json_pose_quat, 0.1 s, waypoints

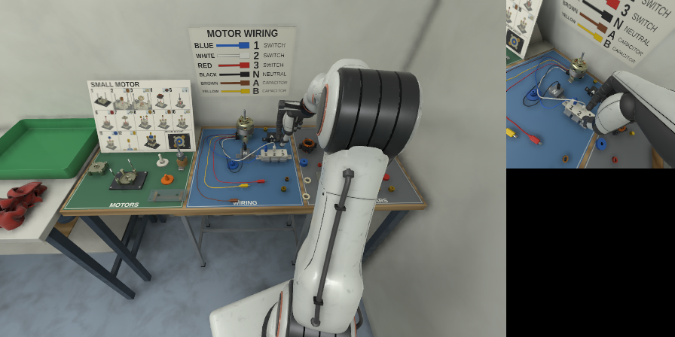R 648 -220 126, -4 20 -98, 99 -14 -7, 5, tips 21 47 177, 22 85 178, 9 62 105, -14 57 94, -31 56 84. Base. Camera 17 128 717, 64 -24 -73, -35 -94 0
{"arm": {"position": [0.648, -0.220, 0.126], "rotation": [0.089, -0.753, -0.650, -0.052], "gripper": 0.005, "thumb": [0.021, 0.047, 0.177], "index": [0.022, 0.085, 0.178], "middle": [0.009, 0.062, 0.105], "ring": [-0.014, 0.057, 0.094], "little": [-0.031, 0.056, 0.084]}, "base": [0.000, 0.000, 0.000]}

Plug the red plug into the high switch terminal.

{"arm": {"position": [0.633, -0.204, 0.126], "rotation": [0.044, -0.762, -0.646, 0.020], "index": [0.022, 0.086, 0.178]}}
